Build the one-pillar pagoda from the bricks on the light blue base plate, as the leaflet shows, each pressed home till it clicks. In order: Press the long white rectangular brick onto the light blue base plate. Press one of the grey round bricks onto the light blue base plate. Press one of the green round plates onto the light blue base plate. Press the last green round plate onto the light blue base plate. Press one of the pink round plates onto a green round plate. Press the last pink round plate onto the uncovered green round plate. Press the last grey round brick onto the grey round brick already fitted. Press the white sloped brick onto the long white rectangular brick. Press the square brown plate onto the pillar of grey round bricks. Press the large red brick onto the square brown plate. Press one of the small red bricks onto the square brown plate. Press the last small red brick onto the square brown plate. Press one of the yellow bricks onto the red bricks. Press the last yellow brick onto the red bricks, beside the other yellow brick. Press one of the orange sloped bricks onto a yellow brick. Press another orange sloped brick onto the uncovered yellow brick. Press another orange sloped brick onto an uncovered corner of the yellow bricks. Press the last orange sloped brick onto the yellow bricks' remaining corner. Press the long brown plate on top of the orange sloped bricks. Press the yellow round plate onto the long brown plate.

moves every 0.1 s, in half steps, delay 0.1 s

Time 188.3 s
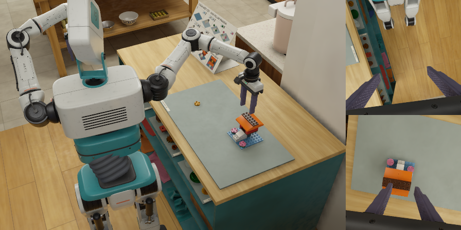C542 R571801595500600500449500586049e503729634 L385753638500600500405500468128e335698583

R435538569500482502500
R436538567500482500500
R434536567500482500500
R435536569500482502500
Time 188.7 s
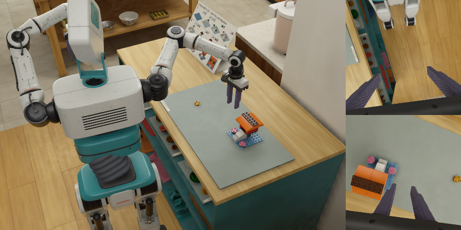C542 R556809610501600500437500578040e485731640 L385753638500600500405500468128e335698583

R435538569500482502500
R435538569500482500500
R434536567500482500500
R435536569500482502500
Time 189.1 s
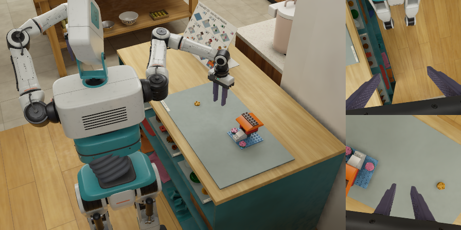C542 R544817624500600500428501569040e472733641 L385753638500600500405500468128e335698583

R437538569500482502500
R436536567502484500500
R441532559502484500500
R450528552500486500500
